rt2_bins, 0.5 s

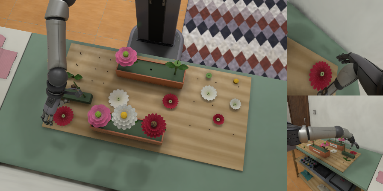R 700 -270 851, -1 0 -100, 93 -37 -1, 81, tips 13 -18 99, 18 97 100, 3 98 101, -10 97 98. Base. Camera 887 141 1859, -31 -8 -95, -21 98 -1

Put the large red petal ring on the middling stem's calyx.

0 128 128 123 128 128 127 0 128 128 128 128 128 128 128 128 128 128 128 128 128 128 128
